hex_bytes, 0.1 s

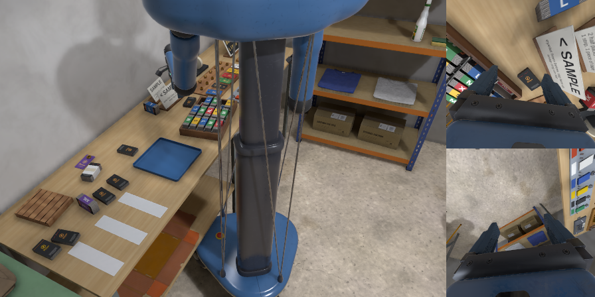R 356 788 1532, 6 95 32, -71 -18 68, 94. L -273 916 1606, 1 100 0, -39 0 92, 92. Base. Camera 1040, -2 63 77, 100 3 0

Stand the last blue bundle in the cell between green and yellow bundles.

80080080080080080000093F8CC7FE7FF80663E04D800800800
